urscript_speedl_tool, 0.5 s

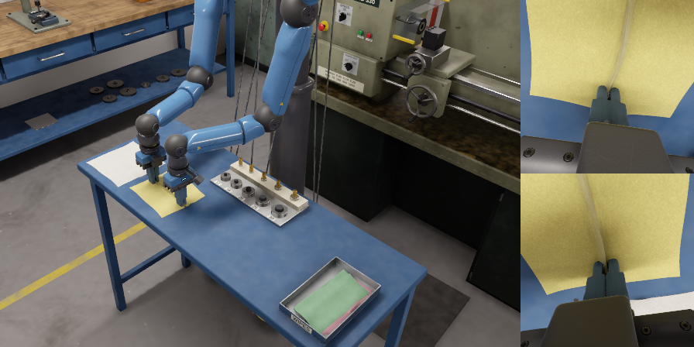R -349 1128 1480, 0 100 0, -73 0 -68, 5. L -236 1127 1358, 0 100 0, 73 0 68, 2. Base. Camera 1141, 2 59 80, 100 -3 0

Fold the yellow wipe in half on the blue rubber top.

speedl(in_tool([-0.002, -0.001, -0.010, 0.00, 0.00, 0.00]), a=5) # right
rq_move(236) # right
speedl(in_tool([0.001, -0.002, -0.009, 0.00, 0.00, 0.00]), a=5) # left
rq_move(255) # left
set_base([0.000, 0.000, 0.000])
